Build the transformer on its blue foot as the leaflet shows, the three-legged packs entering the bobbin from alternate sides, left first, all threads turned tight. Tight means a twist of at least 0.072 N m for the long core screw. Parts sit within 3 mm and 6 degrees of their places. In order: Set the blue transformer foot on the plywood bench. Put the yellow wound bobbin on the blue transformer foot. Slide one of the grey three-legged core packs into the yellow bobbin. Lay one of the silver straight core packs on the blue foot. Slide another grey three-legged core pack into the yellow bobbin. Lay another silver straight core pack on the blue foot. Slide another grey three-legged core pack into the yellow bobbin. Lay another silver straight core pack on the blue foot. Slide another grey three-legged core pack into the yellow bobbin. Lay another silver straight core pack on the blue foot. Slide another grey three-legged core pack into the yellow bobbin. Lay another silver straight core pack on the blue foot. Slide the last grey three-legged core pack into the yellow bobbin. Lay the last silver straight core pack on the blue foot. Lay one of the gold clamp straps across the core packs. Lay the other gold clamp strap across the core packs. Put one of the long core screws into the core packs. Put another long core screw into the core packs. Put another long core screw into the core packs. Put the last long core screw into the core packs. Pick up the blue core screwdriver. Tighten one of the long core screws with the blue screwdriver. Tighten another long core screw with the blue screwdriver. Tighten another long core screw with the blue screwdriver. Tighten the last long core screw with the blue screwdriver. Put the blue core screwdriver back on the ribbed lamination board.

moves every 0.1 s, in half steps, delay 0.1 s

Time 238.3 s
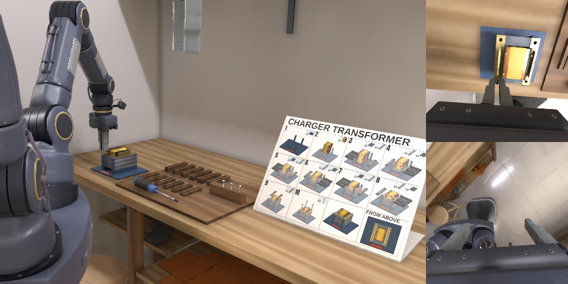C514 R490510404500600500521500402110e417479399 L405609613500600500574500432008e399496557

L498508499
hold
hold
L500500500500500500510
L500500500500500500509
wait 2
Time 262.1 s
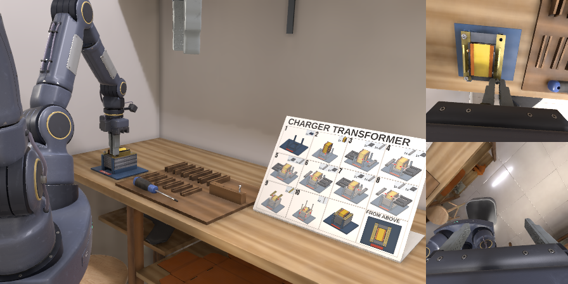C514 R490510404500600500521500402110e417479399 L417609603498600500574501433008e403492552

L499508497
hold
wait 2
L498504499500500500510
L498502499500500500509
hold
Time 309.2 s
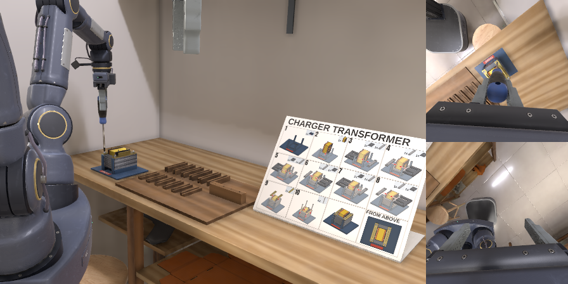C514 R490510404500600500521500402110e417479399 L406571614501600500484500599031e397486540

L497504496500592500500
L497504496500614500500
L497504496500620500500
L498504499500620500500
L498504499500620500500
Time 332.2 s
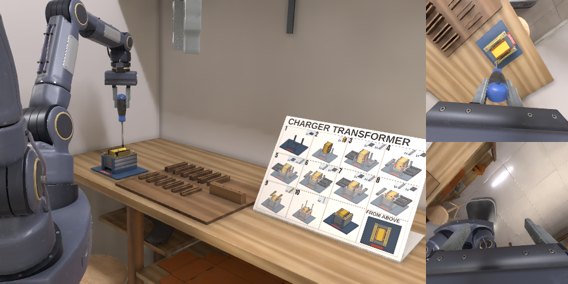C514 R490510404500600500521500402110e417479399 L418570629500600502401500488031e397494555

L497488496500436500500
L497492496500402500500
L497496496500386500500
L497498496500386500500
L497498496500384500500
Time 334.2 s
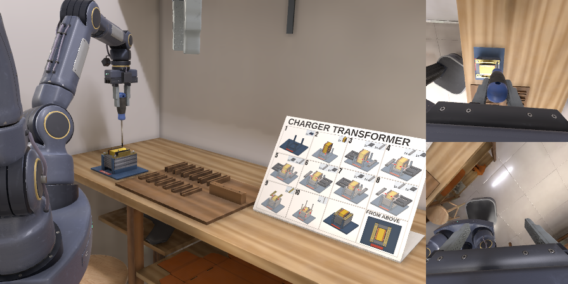C514 R490510404500600500521500402110e417479399 L419569628502600499554500584031e408494553

L500498500500386500500
L498498499500392500500
L498504499500432500500
L498512499500480500500
L497510496500544500500
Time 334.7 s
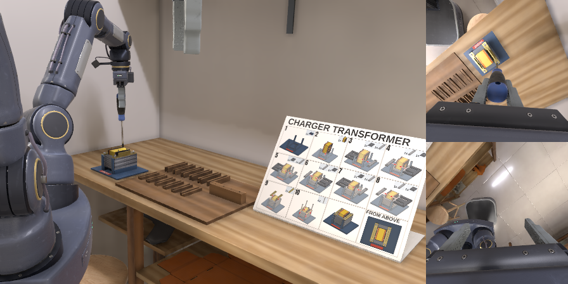C514 R490510404500600500521500402110e417479399 L419570629502600500486500599031e410494553

L498504495500592500500
L498502495500614500500
L497502496500618500500
L497502496498620499500
L497502496499622502500
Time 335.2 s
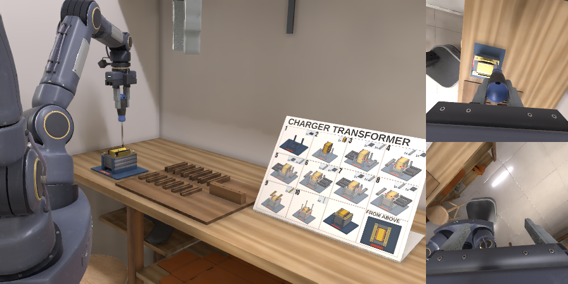C514 R490510404500600500521500402110e417479399 L419571628501600499573500568031e407494554

L497502496500622500500
L496502495500624500500
L495502497498620499500
L496502498499622502500
L496502498499620502500
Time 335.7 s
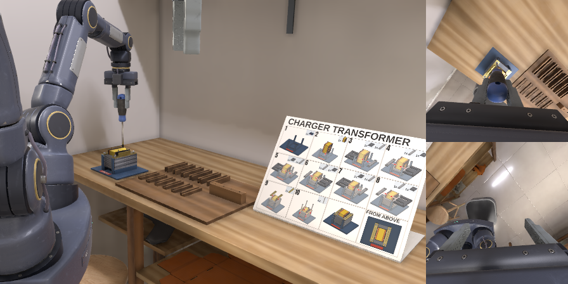C514 R490510404500600500521500402110e417479399 L418571628499600499594500467031e404494554

L496502498500622500500
L496502500500622500500
L498502499500620500500
L498502499500622500500
L498502499500622500500
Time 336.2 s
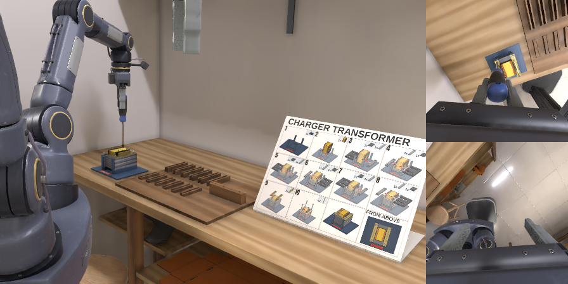C514 R490510404500600500521500402110e417479399 L418571629498600500515501401031e401494554

L498502499500622500500
L500502500500620500500
L500502500500622500500
L500502500500622500500
L501502498500620500500
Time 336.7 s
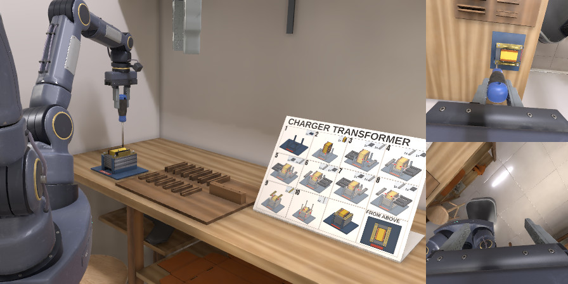C514 R490510404500600500521500402110e417479399 L418571629499600502419500442031e399494554

L501502498500612500500
L499502497500572500500
hold
L499502497498506499500
hold
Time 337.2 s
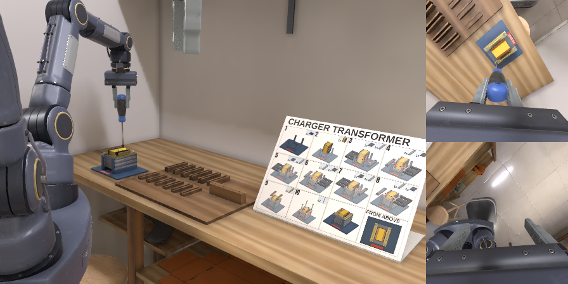C514 R490510404500600500521500402110e417479399 L418571629500600503400500491031e397494554

hold
L499494497500490500500
L499488497500472500500
L497486496500438500500
L497492496500404500500
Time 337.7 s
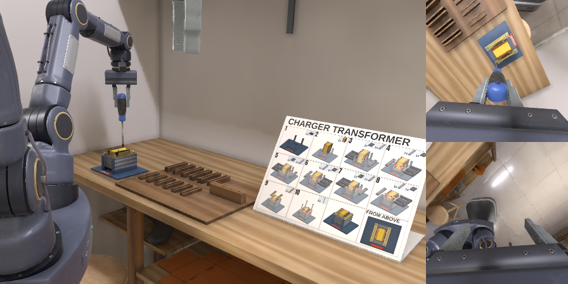C514 R490510404500600500521500402110e417479399 L418569629499600502405500468031e398493554

L497496496500388500500
L497498496500382500500
L497498496500384500500
L497498496500384500500
L497498496500382500500
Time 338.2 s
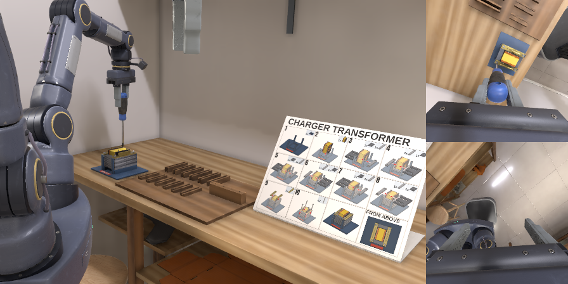C514 R490510404500600500521500402110e417479399 L418569629498600501480500402031e401494554

L497498496500384500500
L497496496500384500500
L500496496500384500500
L500498496500386500500e502502501
L500500496501386498500
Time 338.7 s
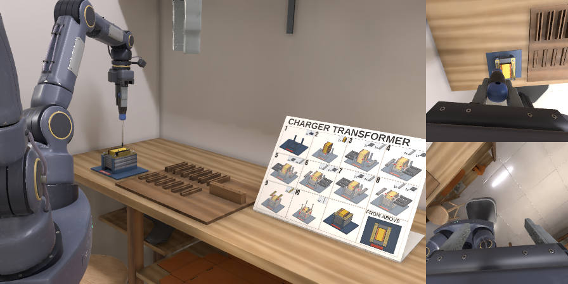C514 R490510404500600500521500402110e417479399 L418569628498600498575500434031e403494554

L499498497501382498500
L501496498500384500500
L501498498500386500500
L499498497500384500500
L499498497500384500500
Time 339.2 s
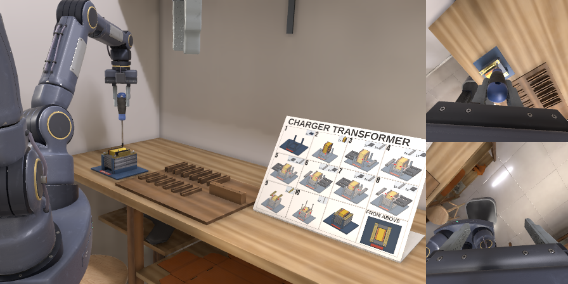C514 R490510404500600500521500402110e417479399 L419569628500600498594500535031e405494554

L499498497500384500500
L501498498501382498500
L500496500501386498500
L500496500500382500500
L498498499500390500500
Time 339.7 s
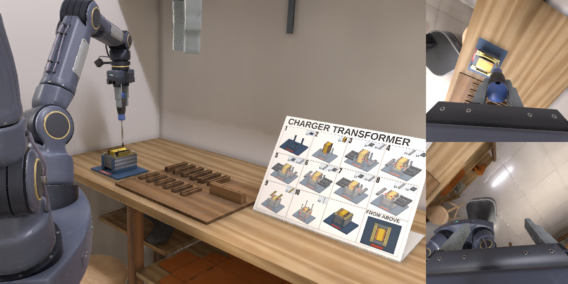C514 R490510404500600500521500402110e417479399 L419569628502600499515500599031e408494553

L498506499500432500500
L498512499500482500500
L499508497500544500500
L498504495500592500500
L498502495500618500500
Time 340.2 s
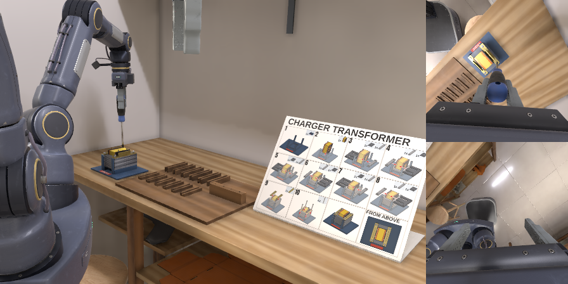C514 R490510404500600500521500402110e417479399 L419571629502600500518500598031e408494553

L497502496500620500500
L497502496499622502500
L496502495497622501500
L496502495500620500500
L495502497500620500500
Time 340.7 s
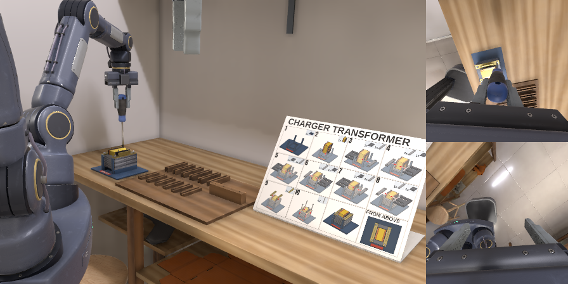C514 R490510404500600500521500402110e417479399 L419571628501600499595500532031e405494554

L496502498499624502500
L496502498499622502500
L496502498500618500500
L496502500500620500500
L496502500499620502500
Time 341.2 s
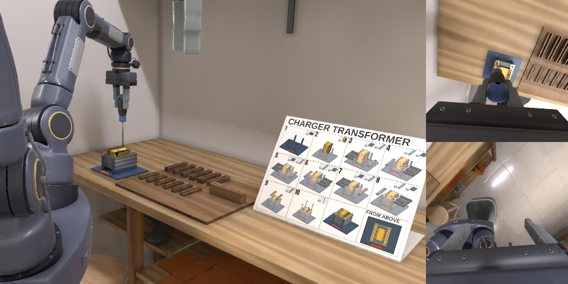C514 R490510404500600500521500402110e417479399 L418571628499600499571500430031e402494554

L498502499500620500500
L498502499500624500500
L498502499500620500500
L498502499500620500500
L498502499500620500500
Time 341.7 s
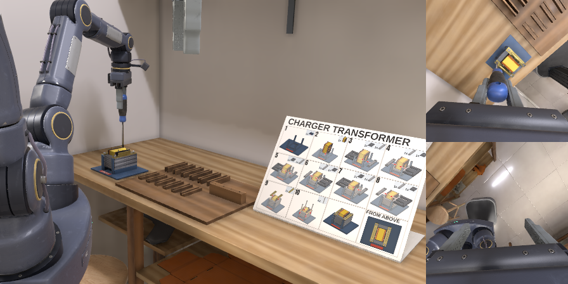C514 R490510404500600500521500402110e417479399 L418571629498600501471501404031e400494554

L500502500500620500500
L500502500500620500500
L501502498500620500500
L501502498500614500500
L499502497500570500500
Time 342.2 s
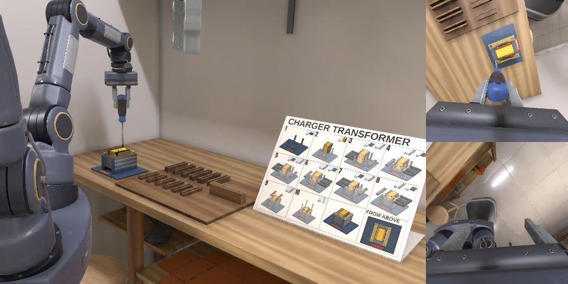C514 R490510404500600500521500402110e417479399 L418571629500600503402500480031e397494554

L499502497498528499500
hold
hold
L499494497500490500500
L499488497500472500500
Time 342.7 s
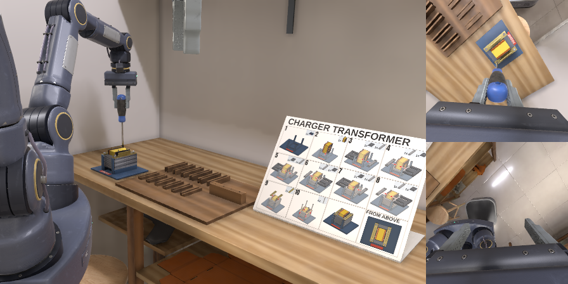C514 R490510404500600500521500402110e417479399 L418571629500600503401500488031e397494554

L497486496498438499500
L497492496498404499500
L497498496500388500500
L497498496500384500500
L497498496500386500500
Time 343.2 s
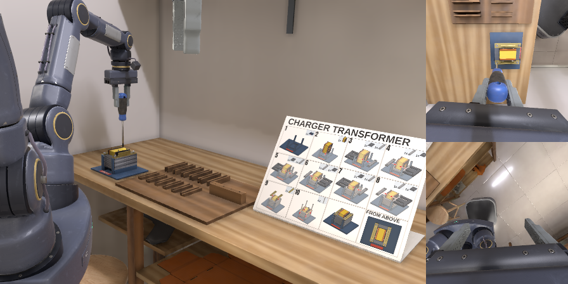C514 R490510404500600500521500402110e417479399 L418569629499600501441500419031e399494554

L497498496500384500500
L497498496500382500500
L497496496500386500500
L497496496500386500500
L500496496500384500500
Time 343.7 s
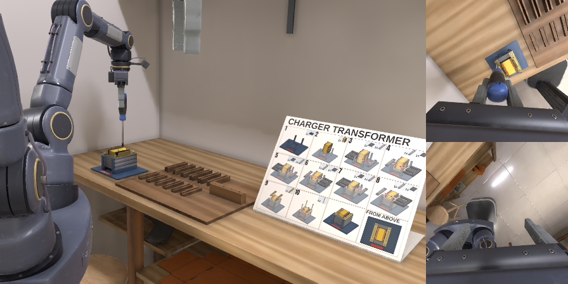C514 R490510404500600500521500402110e417479399 L418569628498600499542500409031e402494554

L502498496500384500500
L499498497500384500500
L499498497500382500500
L500498496500382500500
L502498496500382500500
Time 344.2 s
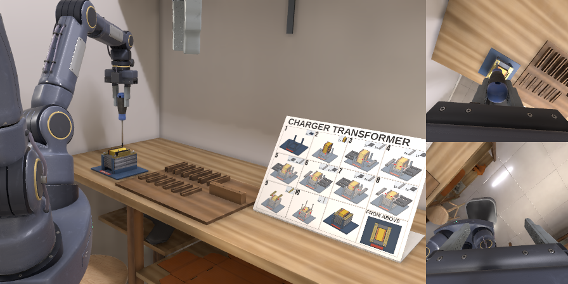C514 R490510404500600500521500402110e417479399 L418569628499600498600501492031e405494554

L501498498501384498500
L501498498501384498500
L499498497500384500500e501498498
L498496499500386500500
L497496501500384500500
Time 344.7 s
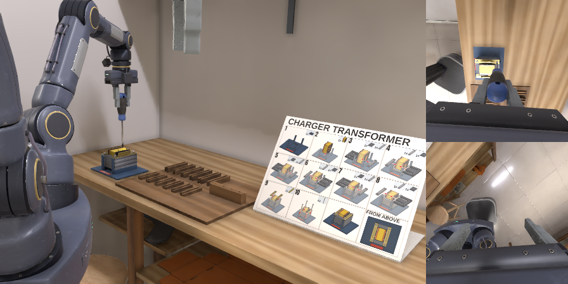C514 R490510404500600500521500402110e417479399 L419569628501600498554501584031e406494553

L500498500501386498500
L500500500500390500500
L498504499500430500500
L499510497502480501500
L497508496502544501500
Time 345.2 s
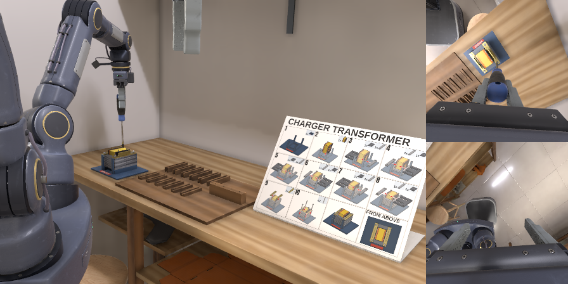C514 R490510404500600500521500402110e417479399 L419571629502600500486500599031e408494553

L498504495500592500500
L497502496498616499500
L497502496497622501500
L497502496500620500500
L496502495500618500500
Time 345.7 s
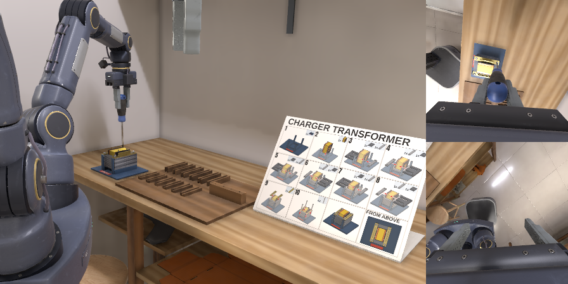C514 R490510404500600500521500402110e417479399 L419571628501600499573500568031e406494554

L496502495500622500500
L496502498499622502500
L496502498499620502500
L496502498500620500500
L495502497500622500500
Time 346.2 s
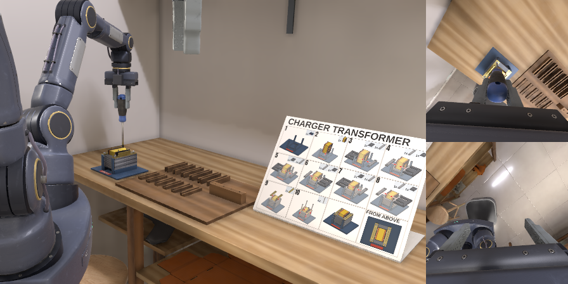C514 R490510404500600500521500402110e417479399 L418571628499600499594500467031e403494554

L496502498500622500500
L497502501499620502500
L497502501499620502500
L498502499500622500500
L496502498500622500500
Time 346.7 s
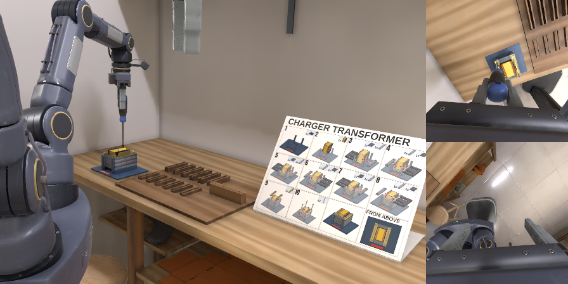C514 R490510404500600500521500402110e417479399 L418571629498600500514500401031e400494555

L498502499500620500500
L498502499500622500500
L500502500500622500500
L500502500500622500500
L501502498500620500500
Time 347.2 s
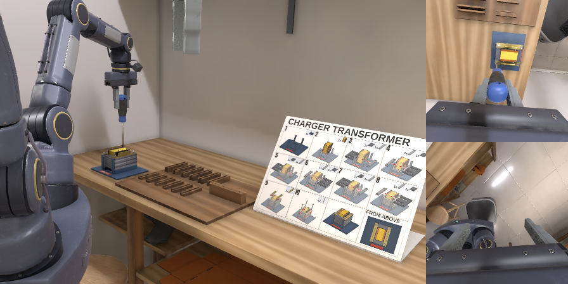C514 R490510404500600500521500402110e417479399 L418571629499600502419500441031e398494555

L501502498500614500500
L499502497500572500500
hold
hold
hold
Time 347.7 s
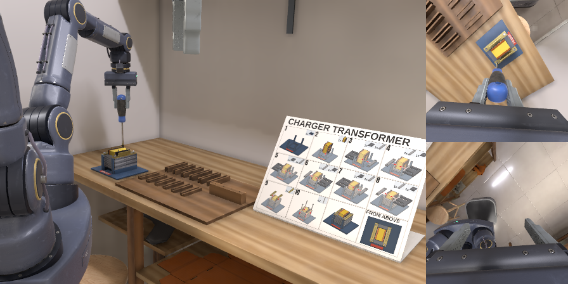C514 R490510404500600500521500402110e417479399 L418571629500600503400500491031e396494554

L499494497498490499500
L499488497498474499500
L499488497498438499500
L496492498500404500500
L496496498500386500500
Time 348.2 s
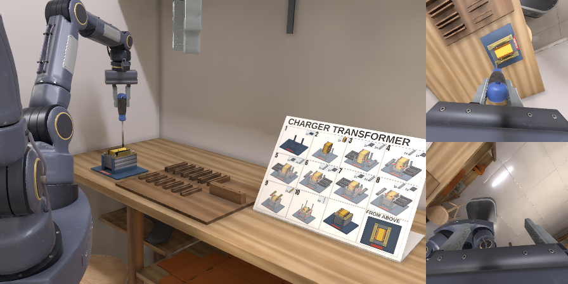C514 R490510404500600500521500402110e417479399 L418569629499600502413500450031e398494554

L497498496500386500500
L497498496500384500500
L498498495500384500500
L498496495500382500500
L498496495500386500500
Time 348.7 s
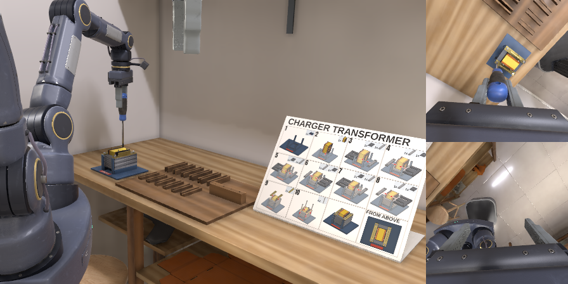C514 R490510404500600500521500402110e417479399 L418569629498600500501500400031e400494554

L499498497500384500500
L499498497500386500500
L499498497500384500500
L499498497500384500500
L500498496501386498500
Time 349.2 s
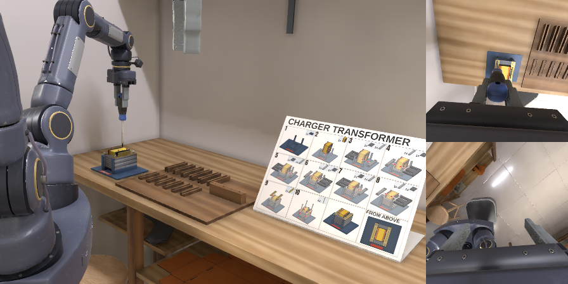C514 R490510404500600500521500402110e417479399 L418569628498600498588500452031e403494554

L500498496500384500500
L499496497500382500500
L501498498500386500500
L501498498501386498500
L499498497501382498500e502498496
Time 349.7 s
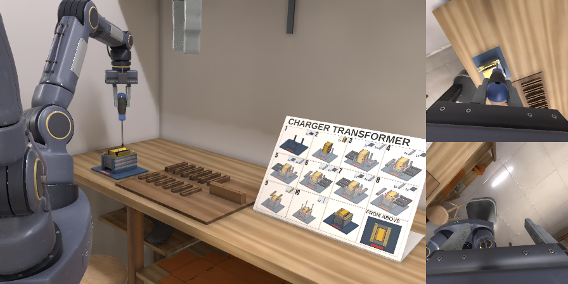C514 R490510404500600500521500402110e417479399 L419570628501600498584500554031e406494554

L498496499500384500500
L498496499500384500500
L500498500500382500500
L500498500500394500500
L498504499500430500500
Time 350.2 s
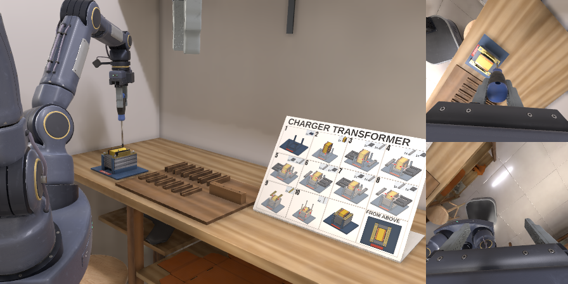C514 R490510404500600500521500402110e417479399 L419570629502600499496501600031e408494553

L498512499502482501500
L497510496502544501500
L498504495500592500500
L496502495498616499500
L497502496498622499500
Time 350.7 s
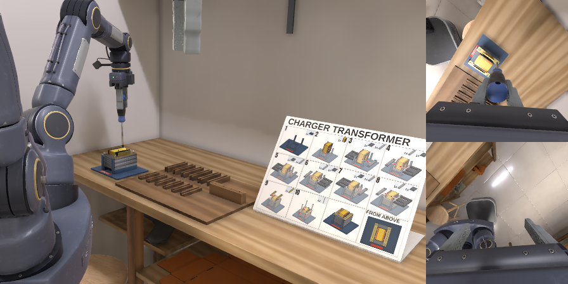C514 R490510404500600500521500402110e417479399 L419571628502600500538500593031e407494553

L497502496500622500500
L497502496499622502500
L497502496500620500500
L495502497500620500500
L495502497500622500500
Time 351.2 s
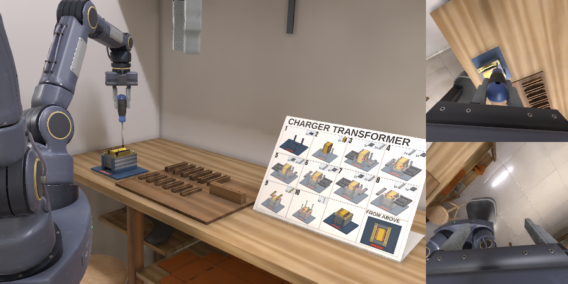C514 R490510404500600500521500402110e417479399 L419571628500600498600500509031e404494554

L496502498500620500500
L496502498499622502500
L498502499499620502500
L496502498500622500500
L496502500500620500500
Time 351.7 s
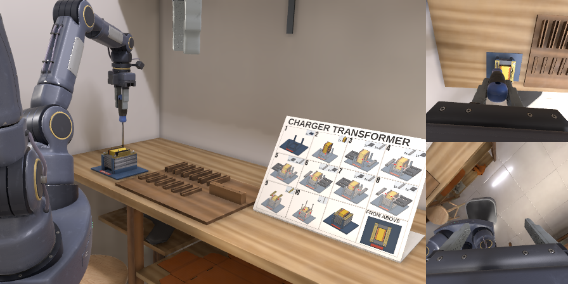C514 R490510404500600500521500402110e417479399 L418571628498600499555501417031e401494555

L498502499500622500500
L498502499500622500500
L498502499500622500500
L500502500500620500500
L500502500499620502500
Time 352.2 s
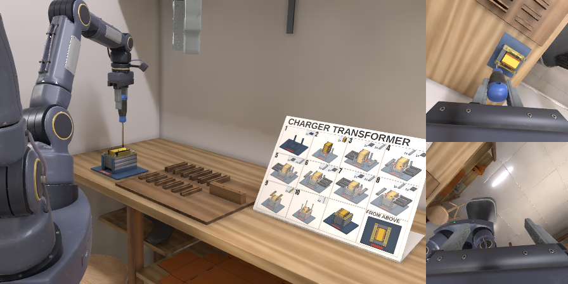C514 R490510404500600500521500402110e417479399 L418571629498600502452501413031e399494554

L500502500500622500500
L499502497498622499500
L501502498500612500500
L499502497500574500500
L499502497
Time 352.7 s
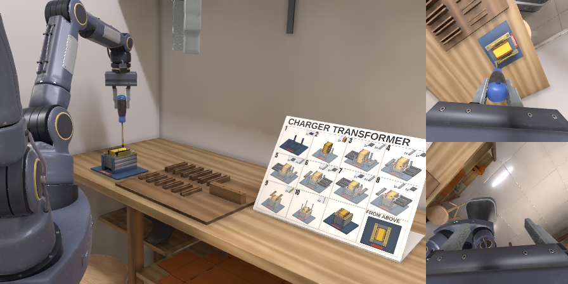C514 R490510404500600500521500402110e417479399 L418571629500600503401500489031e397494555

hold
hold
L499494497498490499500
L499488497498474499500
L497486496498438499500
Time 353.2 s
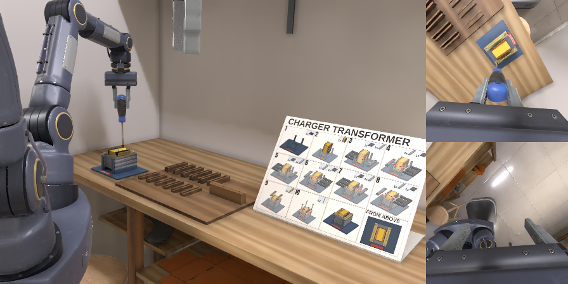C514 R490510404500600500521500402110e417479399 L418570629500600502402500482031e397494555

L497492496500404500500
L497498496500386500500
L497498496500382500500
L497498496500384500500
L497498496500386500500
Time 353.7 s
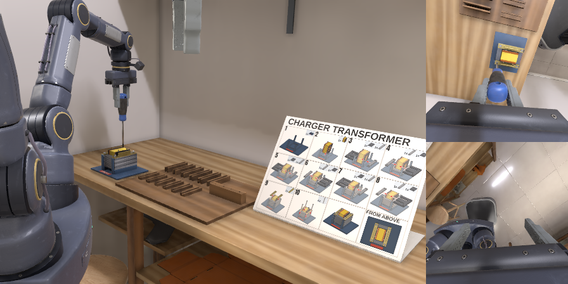C514 R490510404500600500521500402110e417479399 L418570629498600501461500408031e399494554

L497498496500386500500
L497496496500386500500
L500496496500382500500
L500496496500384500500e504502502
L499498497500382500500
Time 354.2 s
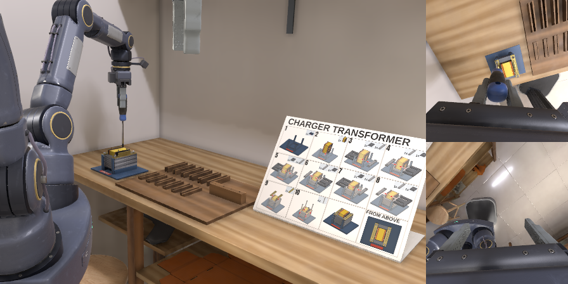C514 R490510404500600500521500402110e417479399 L418570628498600499560500420031e401494554

L499498497500384500500
L500498496500384500500
L500498496500384500500
L501498498501382498500
L501498498501382498500
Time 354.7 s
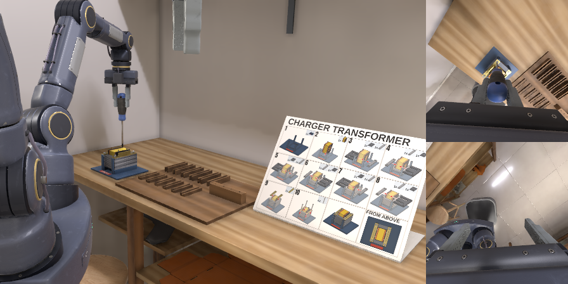C514 R490510404500600500521500402110e417479399 L419570628500600498599500514031e404494554

L499498497500384500500
L501498498500386500500
L500496500500384500500
L500496500501382498500
L498496499500384500500
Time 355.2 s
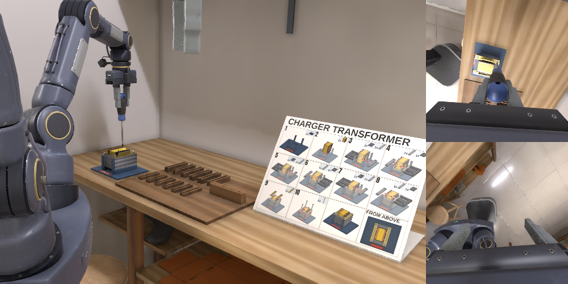C514 R490510404500600500521500402110e417479399 L419570628502600499536500593031e407494553

L498498499500390500500
L498506499500432500500
L498512499500480500500
L497510496502544501500
L498504495500592500500
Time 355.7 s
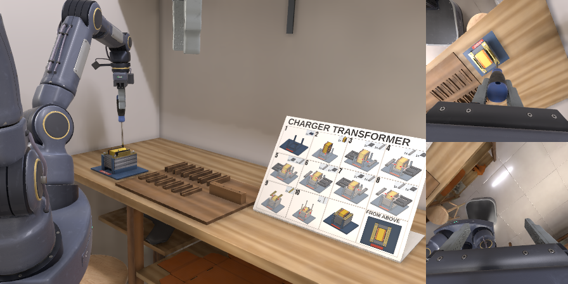C514 R490510404500600500521500402110e417479399 L419571629502600500497500600031e408494553

L497502494500618500500
L497502496499620502500
L497502496499622502500
L495502497497618501500
L495502497498618499500
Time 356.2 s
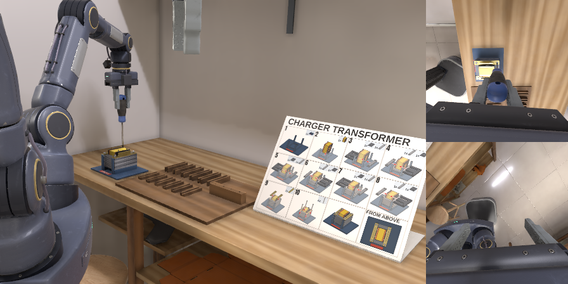C514 R490510404500600500521500402110e417479399 L419571628501600498586500551031e405494554

L495502497500622500500
L497502496500622500500
L496502498500618500500
L496502498500620500500
L496502498500620500500
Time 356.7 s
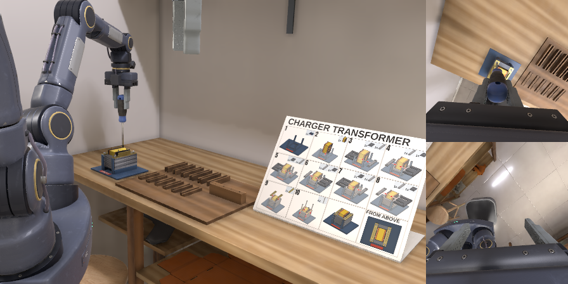C514 R490510404500600500521500402110e417479399 L418571628499600499585500447031e402494555

L498502499500622500500
L498502499500620500500
L498502499500620500500
L498502499500620500500
L500502500500622500500
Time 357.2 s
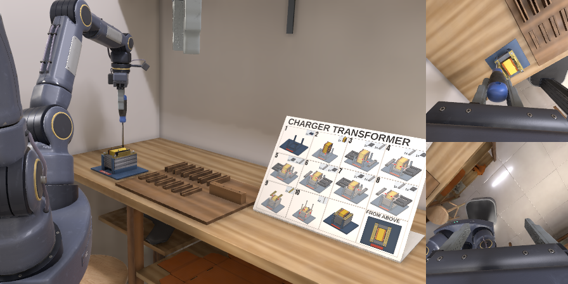C514 R490510404500600500521500402110e417479399 L418571629498600501492501400031e400494555

L500502500500620500500
L500502500500620500500
L501502498500618500500
L501502498500622500500
L501502498498614499500
